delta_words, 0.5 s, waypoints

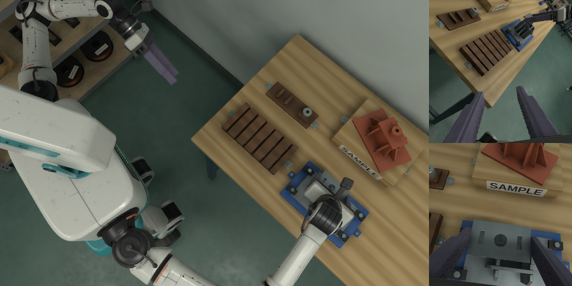R 356 1023 144, 38 84 39, 72 0 -69, 95. L -130 930 474, 61 60 -52, 2 -66 -75, 53. Base. Camera 1155, 0 96 27, 100 0 0

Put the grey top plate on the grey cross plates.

R right 10 down 19 near 35 tipaway 0 close 10 L right 0 tipaway 0 B500500500
